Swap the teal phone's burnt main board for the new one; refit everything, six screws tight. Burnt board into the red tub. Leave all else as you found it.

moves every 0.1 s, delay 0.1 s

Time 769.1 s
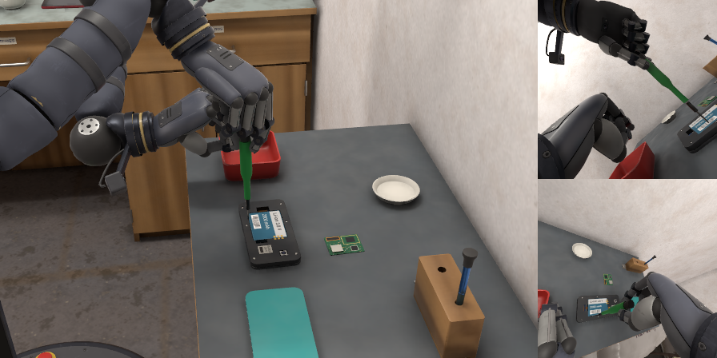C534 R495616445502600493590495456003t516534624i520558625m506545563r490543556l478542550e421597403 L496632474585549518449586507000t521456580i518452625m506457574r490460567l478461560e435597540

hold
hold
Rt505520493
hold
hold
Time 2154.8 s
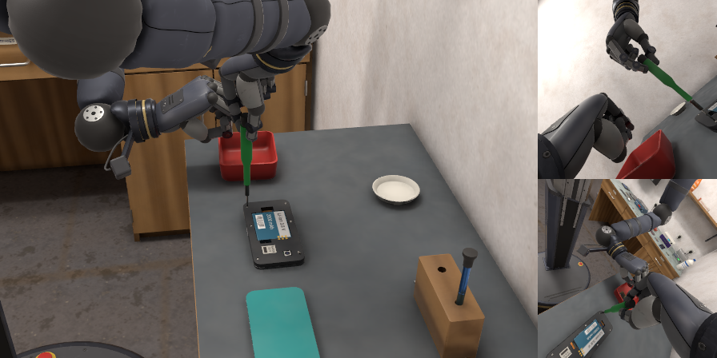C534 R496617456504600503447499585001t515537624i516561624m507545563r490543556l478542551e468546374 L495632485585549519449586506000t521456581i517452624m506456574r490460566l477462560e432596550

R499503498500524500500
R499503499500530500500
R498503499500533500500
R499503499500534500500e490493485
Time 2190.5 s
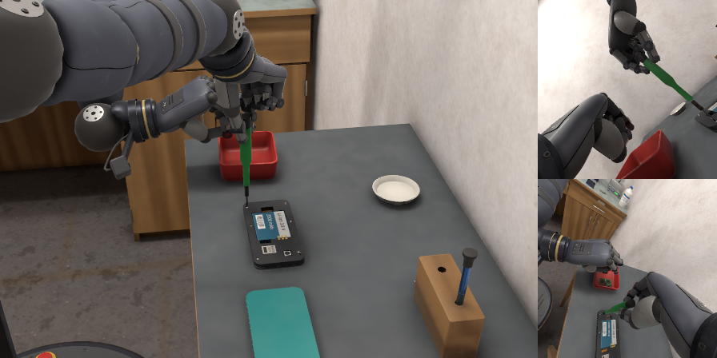C534 R495617455504600501541498591001t516537624i516561625m507545563r490543556l478542551e455548362 L495632485585549519449586506000t521456581i517452624m506456574r490460566l477462560e432596550

R500503499500522500500
R500503499500512500500
hold
hold
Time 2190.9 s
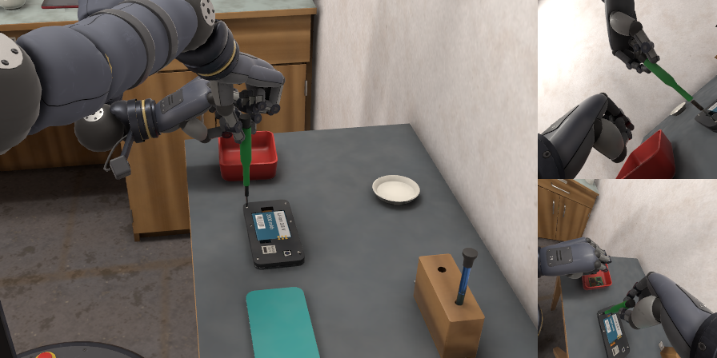C534 R495617455504600500563497578001t516537624i516561625m507545563r490543556l478542551e450556362 L495632485585549519449586506000t521456581i517452624m506456574r490460566l477462560e432596550

R500503499499508500500
R499503500499516500500
R499503500500524500500
R499503500500530500500
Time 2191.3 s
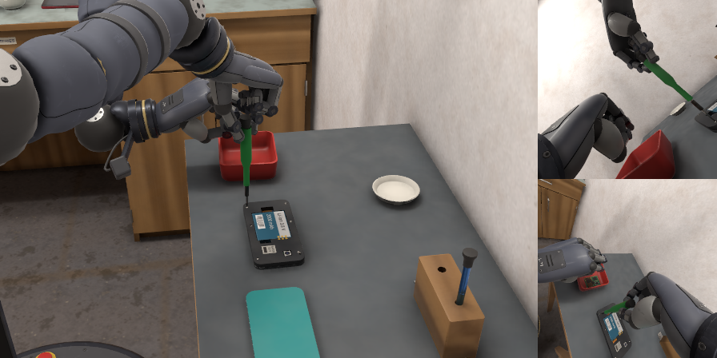C534 R495617455505600499574497567001t516537624i516561625m507545563r490543556l478542551e449559363 L495632485585549519449586506000t521456581i517452624m506456574r490460566l477462560e432596550

R499503500500534500500
R499503501499535500500
R500503501499534500500
R500503501499534500500e500524531
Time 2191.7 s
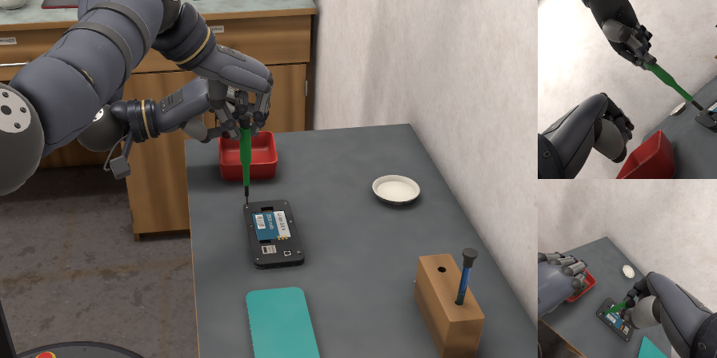C534 R494617456504600497598497519001t516537624i516561625m507545563r490543556l478542551e445574374 L495632485585549519449586506000t521456581i517452624m506456574r490460566l477462560e432596550

R500503500500535500500
R499503500500534501500
R499503500499528501500
R500503500499520500500e502510522
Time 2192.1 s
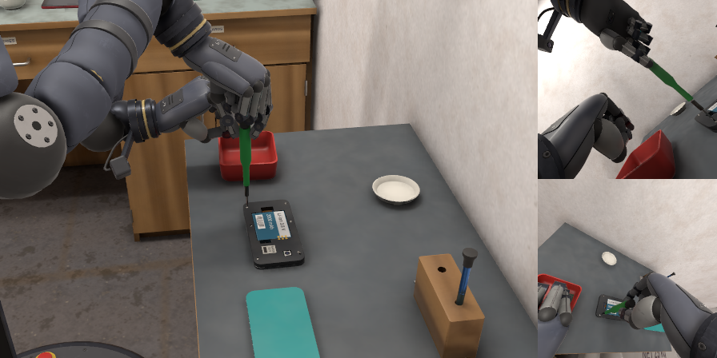C534 R494617456501600496596498473001t516537624i516561625m507545563r490543556l478542551e445582388 L495632485585549519449586506000t521456581i517452624m506456574r490460566l477462560e432596550

R500503500499511500500
hold
hold
Rt501518494
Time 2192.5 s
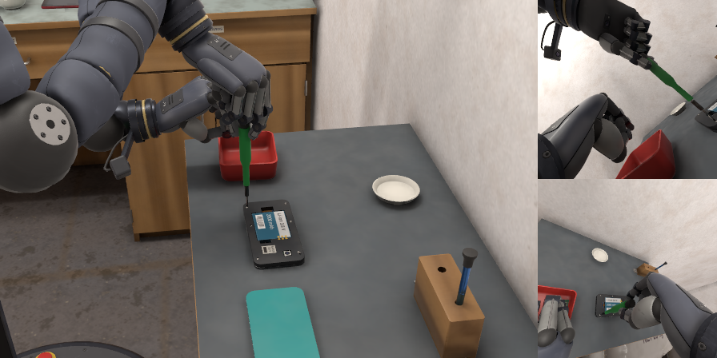C534 R494617456501600496593497464001t516537624i516561625m507545563r490543556l478542551e446583391 L495632485585549519449586506000t521456581i517452624m506456574r490460566l477462560e432596550

hold
R500501499
R500500499
R501498499
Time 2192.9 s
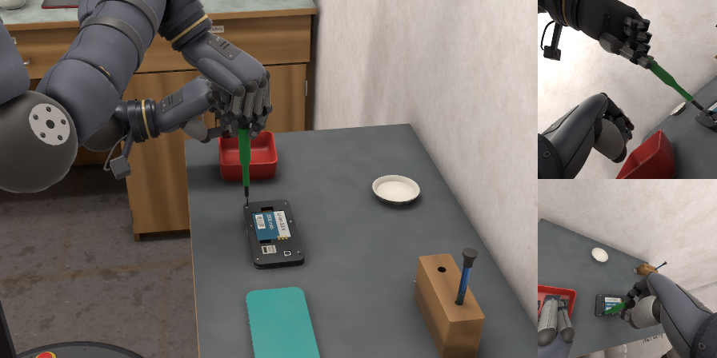C534 R494617456501600496593497464001t515537624i516561625m507545563r490543556l478542551e446583391 L495632485585549519449586506000t521456581i517452624m506456574r490460566l477462560e432596550

R501496500500498500500
R500496500500489500500
R500499500499476500500t502519493
R500500499500461500500e501476460
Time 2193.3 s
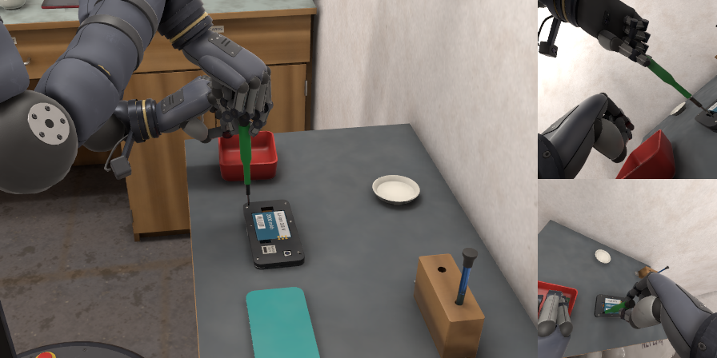C534 R494616456502600495598497481001t515537624i516561625m507545563r490543556l478542551e447581386 L495632485585549519449586506000t521456581i517452624m506456574r490460566l477462560e432596550

R500500498500450500500
R500500498500445500500
R500500499501444501500e505455458
R500499499501448501500
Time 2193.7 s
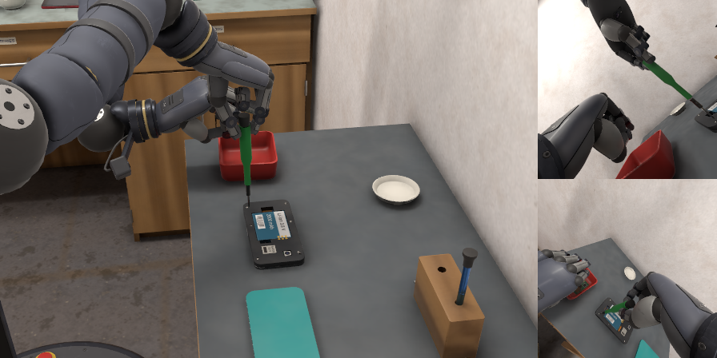C534 R494617456504600496583498555001t515537624i516561625m507545563r490543556l478542551e447565367 L495632484585549519449586506000t521456581i517452624m506456574r490460566l477462560e432596550

R501499499501452500500
R502499500501457500500
R502499500501462501500e526460498
R502499499501465501500
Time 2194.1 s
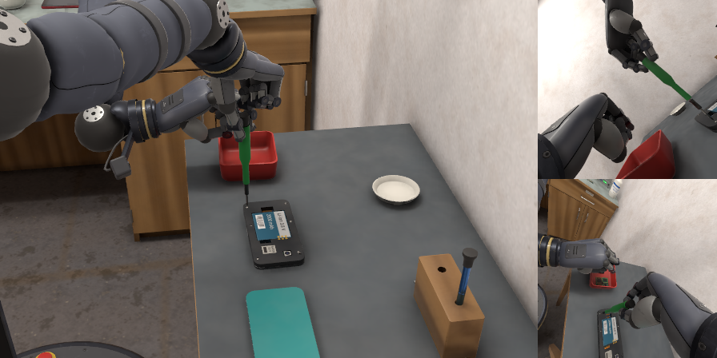C534 R495616455505600499540498592001t515537624i516561625m507545563r490543556l478542551e453552361 L495632485585549519449586506000t521456581i517452624m506456574r490460566l477462560e432596550

R503499499501466500500
R502500500500464500500
R501500501500463500500e513506517
R501499501501460501500
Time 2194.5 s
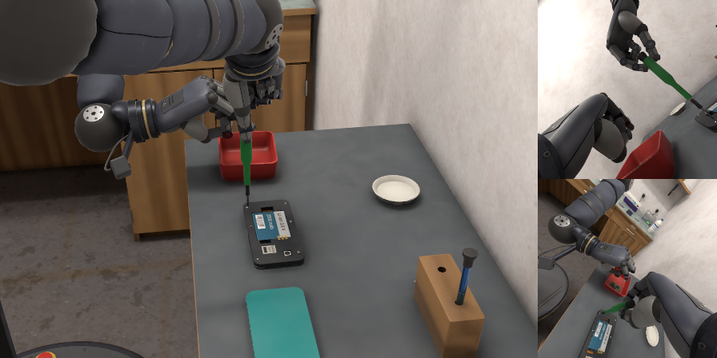C534 R495617455505600502489499599001t515537624i516561625m507545563r490543556l478542551e461543364 L495632485585549519449586506000t521456581i517452624m506456574r490460566l477462560e432596550

R501499501501453501500
R501499502500446500500
R501500502500443500500e529499547
R501500502500443500500
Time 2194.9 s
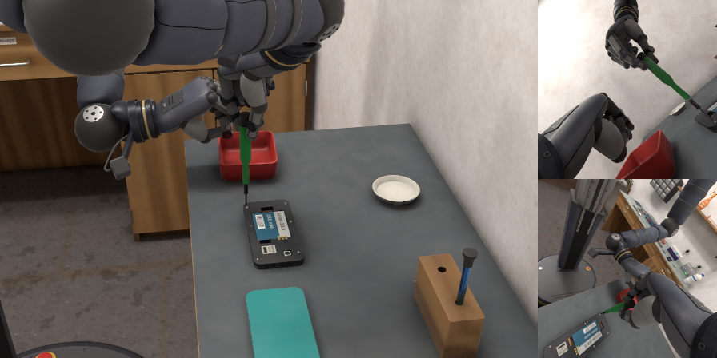C534 R496616456501600506420497560001t515537624i516561625m507545563r490543556l478542551e473546382 L495632484585549519449586506000t521456581i517452624m506456574r490460566l477462560e432596550

R500500502499444500500
R499500502499447499500e519492547
R500499501499457499500
R501500500499470500500
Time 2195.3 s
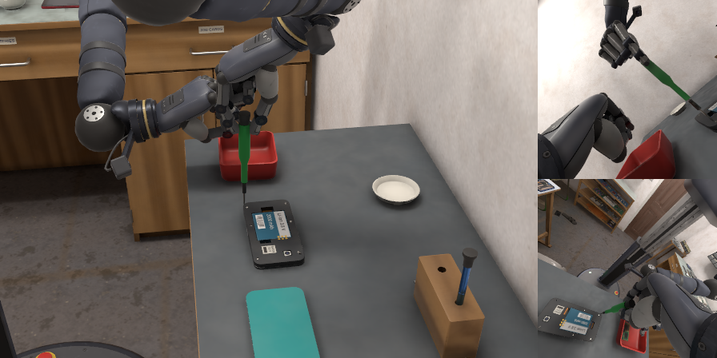C534 R495616457497600505400497495001t515537624i516561625m507545563r490543556l478542551e480545396 L495632485585549519449586506000t521456581i517452624m506456574r490460566l477462560e432596550

R500501499499485500500
R500502499
hold
hold
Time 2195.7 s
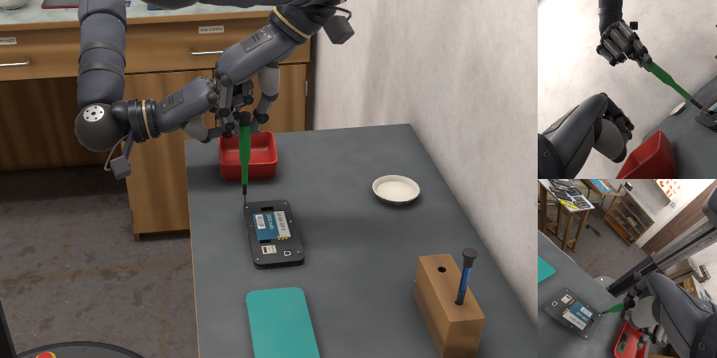C534 R496617456496600504403497476001t515537624i516561625m507545563r490543556l478542551e482543403 L495632485585549519449586506000t521456581i517452624m506456574r490460566l477462560e432596550

hold
R499500500500500498500
R499499500501500497500t503519492i503483494
hold
